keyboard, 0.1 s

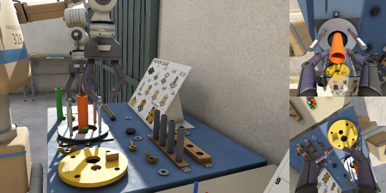R -101 146 574, 0 100 0, -99 0 13, 26, tips 0 -22 146, 0 21 146. L -234 231 867, 7 98 -17, 93 0 38, 49, tips 0 33 146, 0 -33 146. Base. Camera 367, 1 24 97, 100 -3 0

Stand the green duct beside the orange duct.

L> z4
